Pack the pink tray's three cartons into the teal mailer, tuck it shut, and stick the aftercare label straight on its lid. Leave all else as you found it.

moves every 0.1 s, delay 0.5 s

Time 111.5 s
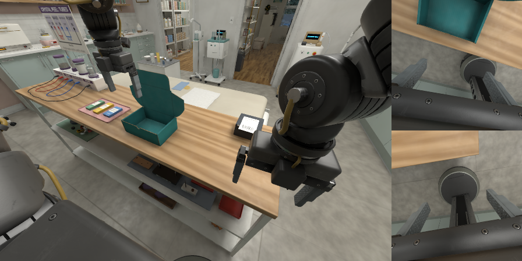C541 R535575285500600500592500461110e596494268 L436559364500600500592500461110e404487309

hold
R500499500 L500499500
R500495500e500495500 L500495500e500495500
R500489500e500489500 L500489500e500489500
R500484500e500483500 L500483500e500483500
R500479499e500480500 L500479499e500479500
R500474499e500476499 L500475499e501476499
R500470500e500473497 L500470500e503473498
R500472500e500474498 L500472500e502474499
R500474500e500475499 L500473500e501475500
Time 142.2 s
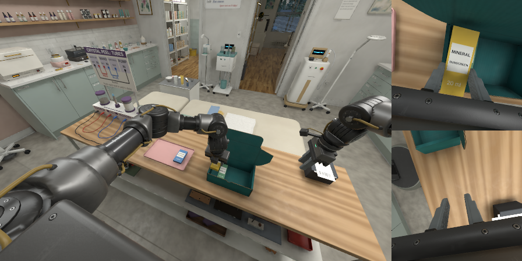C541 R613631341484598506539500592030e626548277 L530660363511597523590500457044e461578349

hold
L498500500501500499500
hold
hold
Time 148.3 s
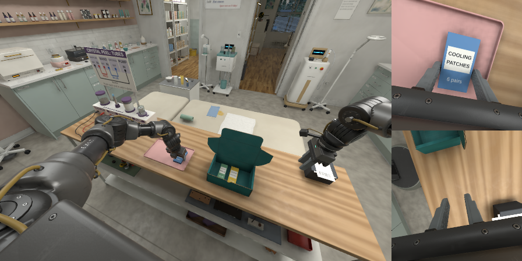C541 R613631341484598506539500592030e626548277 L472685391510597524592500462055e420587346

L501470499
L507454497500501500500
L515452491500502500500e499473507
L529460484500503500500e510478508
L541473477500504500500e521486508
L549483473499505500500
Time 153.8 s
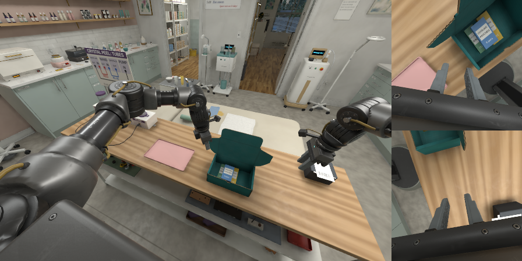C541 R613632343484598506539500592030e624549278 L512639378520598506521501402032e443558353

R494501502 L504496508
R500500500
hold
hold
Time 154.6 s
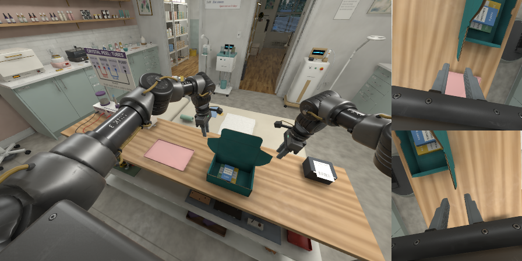C541 R597635358484599507539500592030e602553293 L512634394516598493461499408029e466553350

hold
hold
hold
R495506501500500500495 L505506498500500500496
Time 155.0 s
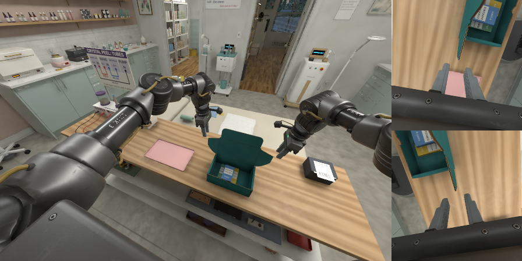C541 R598635358484599507539500592030e603553293 L513635394516598493461500408029e467553349

R491513503500500500491 L510513495501500500491
R487519505 L514518493
R487518506500500500493 L513518494501500500494
R486518505 L513519494
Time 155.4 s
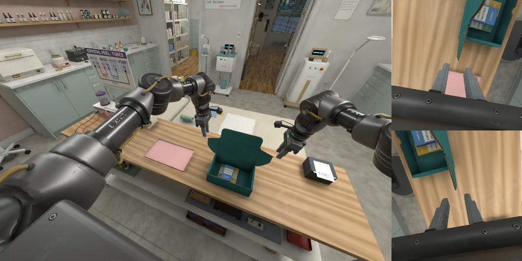C541 R598635358484599507539500592030e603553293 L513635394516598493461500408029e466553350

R488516505501500500500 L512517494500501499500
R493512502 L508511495
R497505501
L501500499
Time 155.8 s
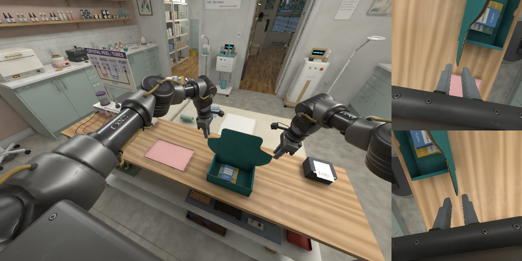C541 R595639360484599507539500592021e600556294 L515638393516599494461500408020e467555350

R499499500500500500484 L500500500500500500484
hold
hold
hold
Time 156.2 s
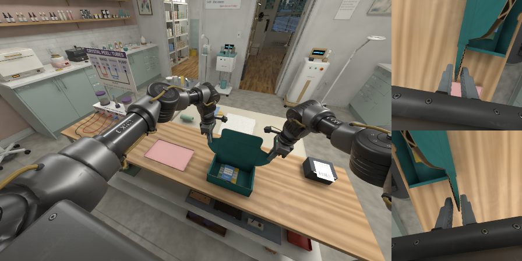C541 R590645361484598507539500592016e597560296 L520645391516598493460501408016e471560348

hold
hold
R500500499500504500500 L499500498500495500500
R499500498499508500500 L499500497499490501500
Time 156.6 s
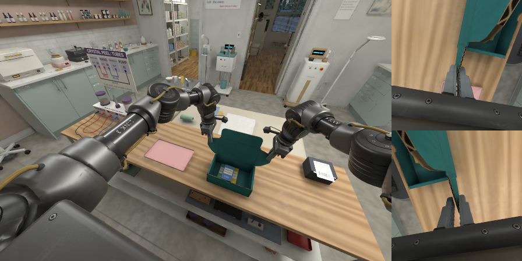C541 R590645361484598507539499592003e597560296 L520645391517598494460501408003e471560348

R498500496499514500500 L498500494499485501500
R497500493500518500500 L498500492500481500500
R495501491501521500500 L498500490501478500500e472500507
R494500490502523500500 L498500489501477499500
R493501491502524500500e523505488 L499500488501476498500
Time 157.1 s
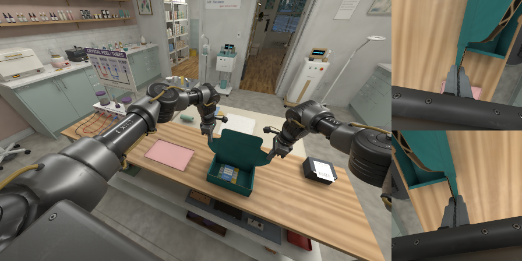C541 R590645361484598508542500591002e597560296 L520645391517598494463501407002e471560348

R493501491502524500500 L500500488501476498500
R492501492503524500500 L501501488501476498500
R491501492503524500500 L502501488502476497500
R491502492504524501500 L502501487502476497500
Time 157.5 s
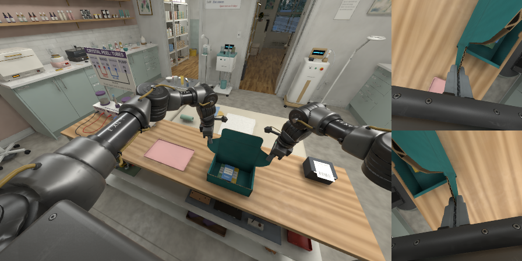C541 R589644359487599512562499579002e604560293 L519644388517598499487501401002e463559351

R490502492505524500500 L503502486503476496500
R490503493505524500500 L503502486503476496500
R489503494506524501500 L504503487503477495500
R489503494506523501500 L504503488503477495500
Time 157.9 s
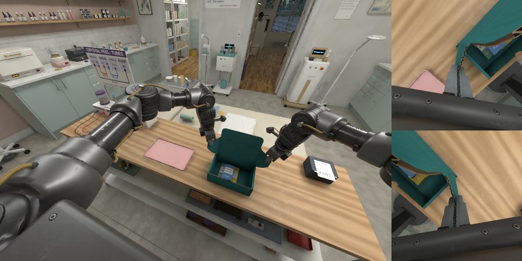C541 R586644355493598518583496556002e612561288 L519644383518598507519504402002e455561352

R490503495506522501500e499504500 L505503489503478495500
R490503496506521501500e497498502 L505503489503479495500
R490504496506520501500e494498504 L505503490503480495500
R490504497506519502500e494501504 L505504490503481494500
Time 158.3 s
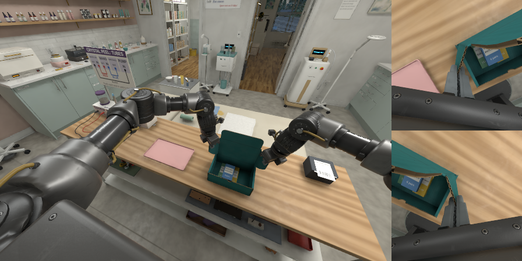C541 R582644353499597526596493527002e615565286 L520644379519597518548507413002e450564352

R491504497506519502500 L506504491503482494500
R492504497507517501500 L506504491503483493500
R492505497508516501500 L505504491504484493500
R493506496509512500500 L503505491506488493500
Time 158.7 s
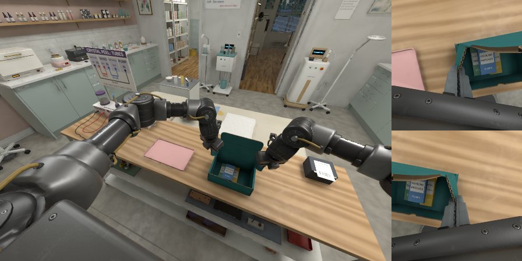C541 R578646351507594533600493498002e615568286 L522646375518594528572507431002e450568352

R493507495510509499500 L501507491508491493500e500508499
R494508494511506498500 L500508491509494493500
R495509493512504497500 L499508492510497494500
R496509493511502496500 L498509492511499494500
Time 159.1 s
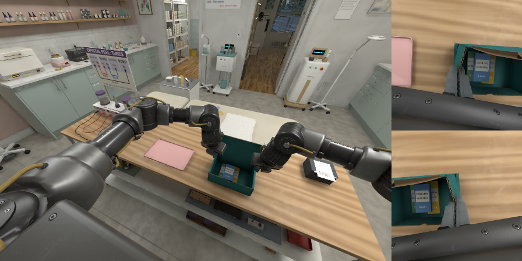C541 R575648350514591539596497473002e612569287 L524648371518591537587503450002e453572351

R497509493511500495500 L497509493510500495500
R498508495509499495500e499519496 L497508495509501496500
R499506496506498496516e501519494 L498507496507502498500
R500504498 L499504498504501499500
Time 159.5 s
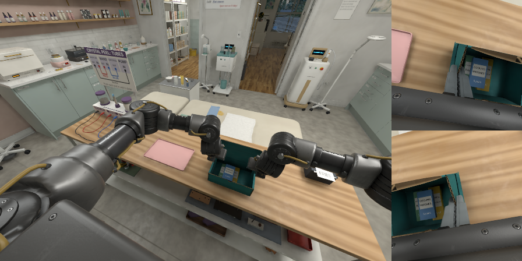C541 R573650348520585549593500462002e611573287 L524650368520585549592500461002e454575351

hold
hold
hold
hold
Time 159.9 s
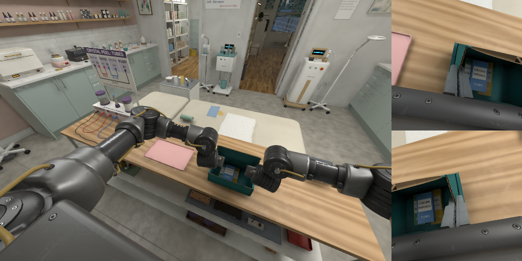C541 R572653346525576560592500462002e610579286 L523653366525576560592501461002e452580350

R498488491500490500500
R496476483499480499500
R493468478499472498500
R489467479500470498500
R484469484502469497500e534481473
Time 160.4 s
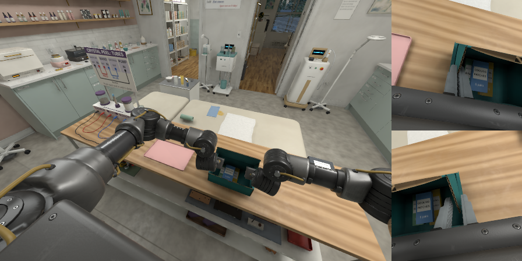C541 R572654345525575561593499463018e611582285 L523654366526574562592501460002e452582350

R480469489504469495504e527486476
R476471495506470494500e519491481
R473471500507471493506
R471470506509473493500
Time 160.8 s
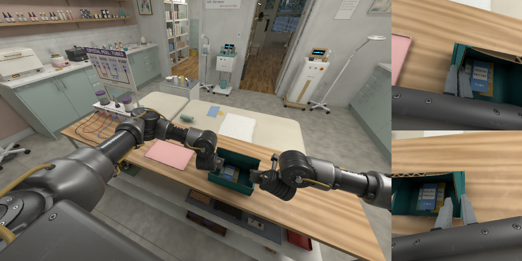C541 R570646339511575565599497487018e620578280 L523654366526574562592501460002e452582350

R471467512511474493506
R474465517511476493500
R479467520510479493500
R481479523508479491500
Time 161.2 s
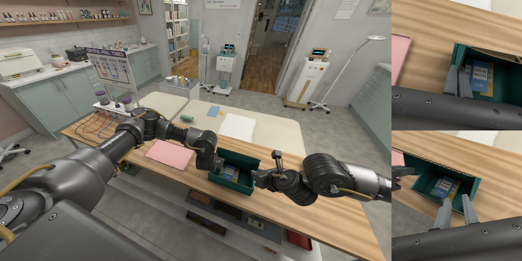C541 R562635336489571569596490526026e630572272 L523654366526574562592501460002e452582350

R481493525507478489500
R478509528507475486500e485503515
R475517529507474486500
R474522528507475486500
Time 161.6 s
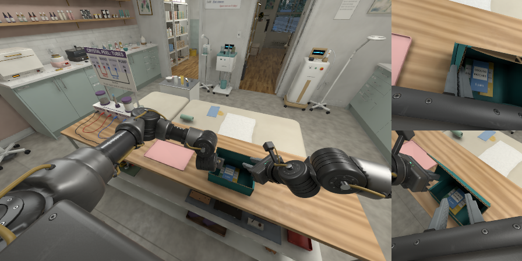C541 R552622340472564572581476553032e632570270 L523654366526574562592501460002e452582350

R477521523507479488468
R485515514505487493500
R494506506502494497500
hold
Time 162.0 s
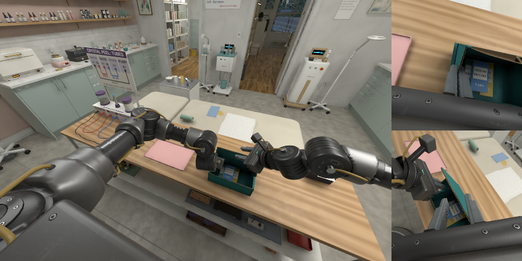C541 R544621350461563567558459571032e629569274 L523654366526574562592501460002e452582350

hold
hold
L500500500500500499516
hold
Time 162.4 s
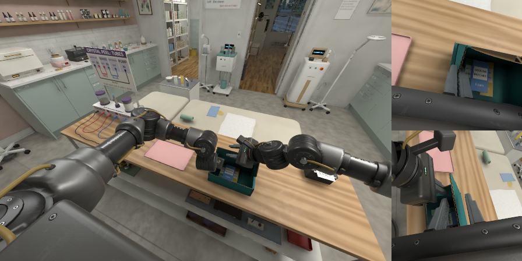C541 R537627357453563562533448578025e621572280 L523654366526574562592501460002e452582349

hold
hold
L500500500500500500500
hold
L498502497499501500500
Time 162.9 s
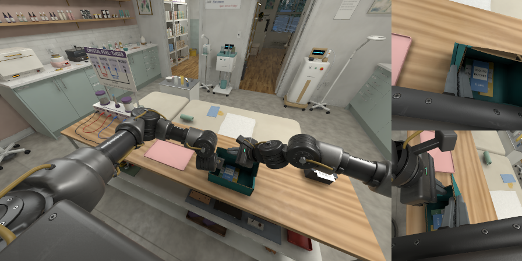C541 R537627358453563561533448579002e621572280 L523654366526574562592501460002e452582350

L487511485491506501500
L476520475483510501504
L471522484478509499500
L475518504477505496522e447497499
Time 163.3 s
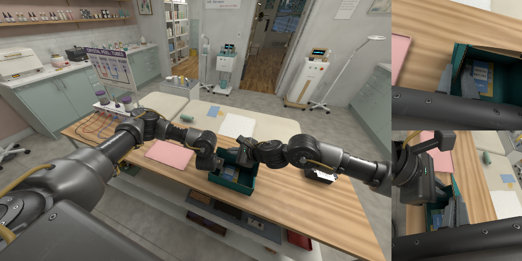C541 R537627358453563562533448579002e621572280 L523654366526574562592501460018e452582349

L485510531477499493500e460495498
R500501499500500500500 L495504551477496490521e475494499
L507498560479496487500
L514495559482498485519
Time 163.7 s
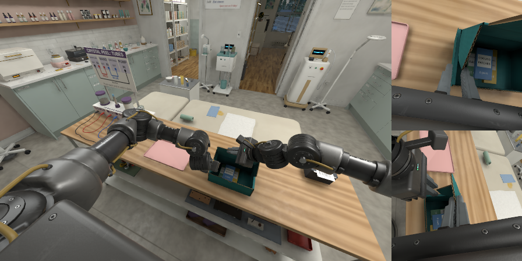C541 R537627358453563562533448579002e621572280 L518659360529582549588496453018e444583350

R500502499502500499500 L522492550485502483500
R499503498505500498500 L528492541488505481512
R499504496509500496500 L533494527491509480500
R498505496512500495500 L534496514493512480500
